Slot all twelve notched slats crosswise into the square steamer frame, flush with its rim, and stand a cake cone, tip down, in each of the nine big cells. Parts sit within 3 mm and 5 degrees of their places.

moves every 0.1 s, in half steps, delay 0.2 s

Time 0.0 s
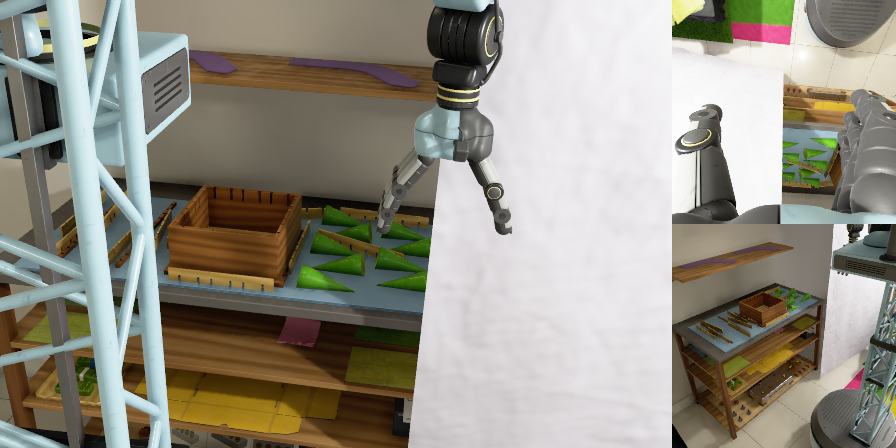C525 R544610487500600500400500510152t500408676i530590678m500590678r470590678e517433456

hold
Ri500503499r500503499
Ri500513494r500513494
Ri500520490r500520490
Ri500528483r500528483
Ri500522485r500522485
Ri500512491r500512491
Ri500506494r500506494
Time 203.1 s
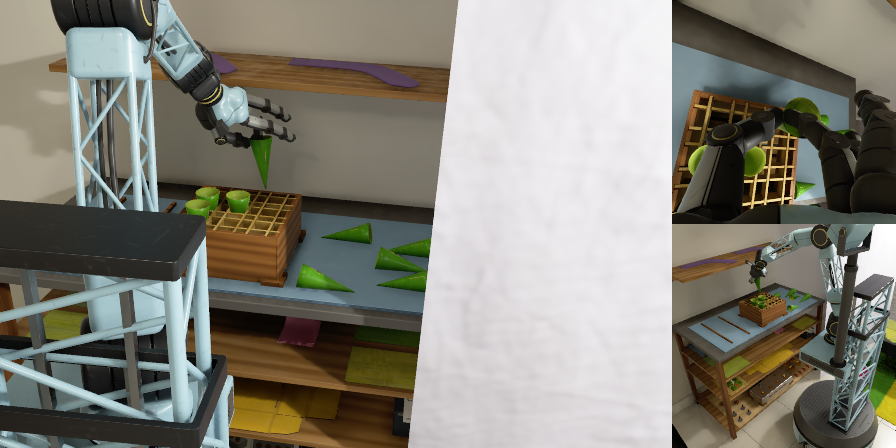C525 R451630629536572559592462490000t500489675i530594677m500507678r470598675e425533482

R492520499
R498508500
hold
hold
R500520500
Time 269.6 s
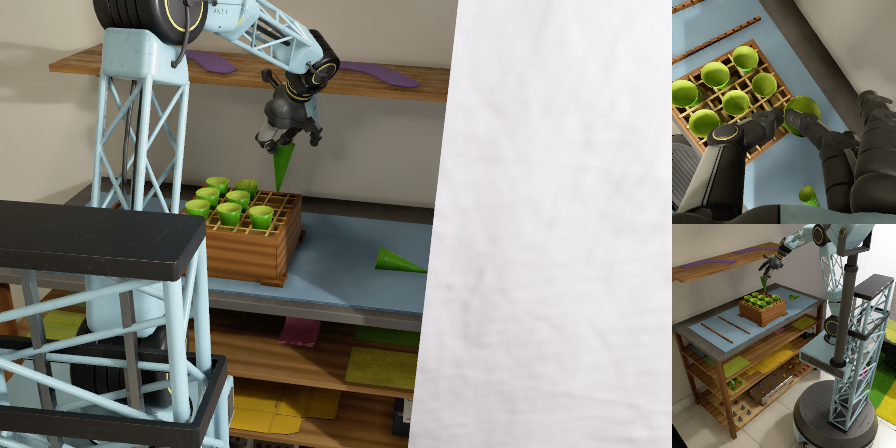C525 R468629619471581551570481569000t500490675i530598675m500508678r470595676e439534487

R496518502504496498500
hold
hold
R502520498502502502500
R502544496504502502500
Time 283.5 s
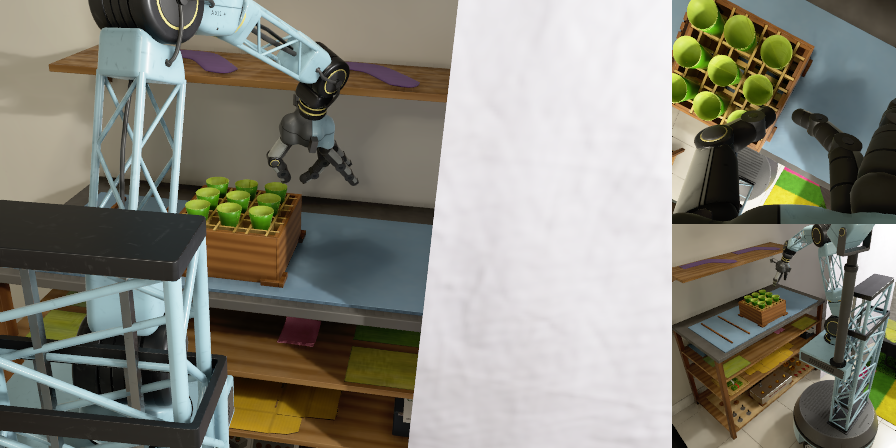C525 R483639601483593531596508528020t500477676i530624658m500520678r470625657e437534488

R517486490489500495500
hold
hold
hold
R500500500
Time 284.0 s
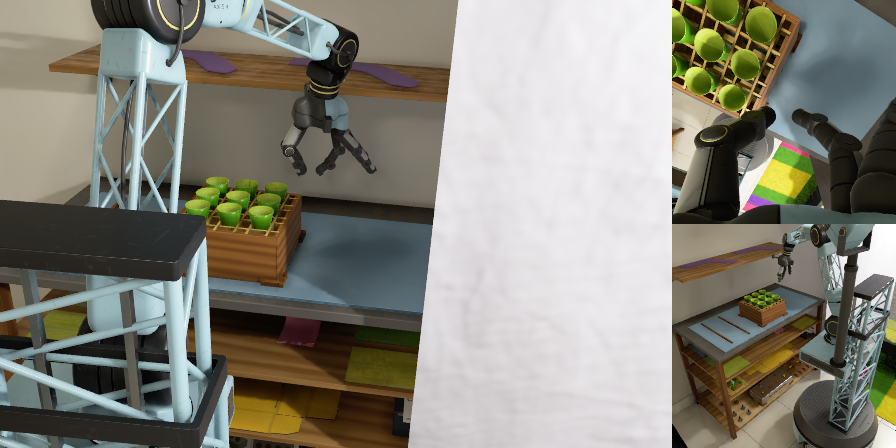C525 R491633597489597520596505528020t500477676i530624658m500520678r470625657e437535490

hold
hold
hold
hold
hold
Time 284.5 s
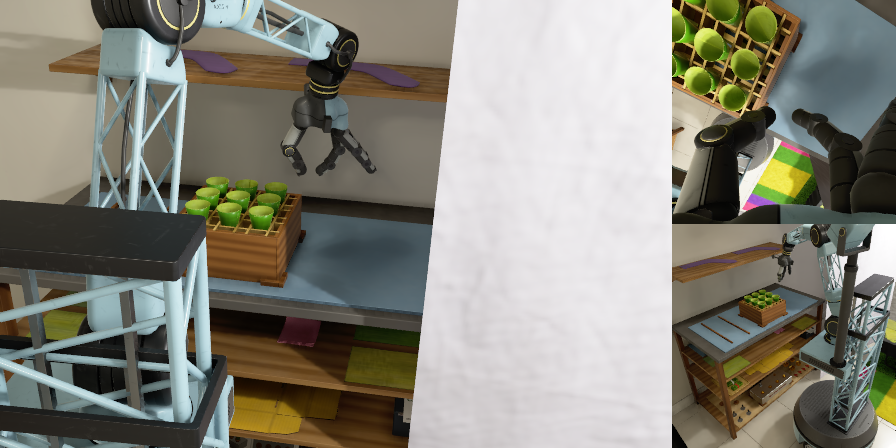C525 R491633597489597519596505528020t500477676i530624658m500520678r470625657e437535490

hold
hold
hold
hold
hold
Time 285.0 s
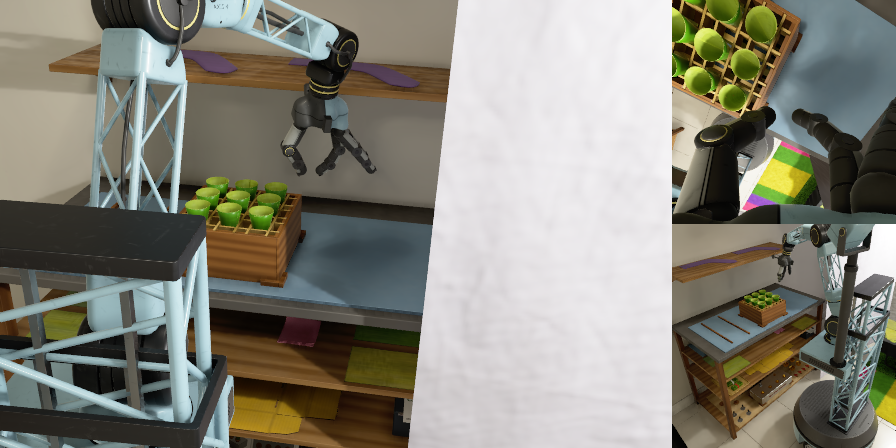C525 R491633597489597519596505528020t500477676i530624658m500520678r470625657e437535490

done
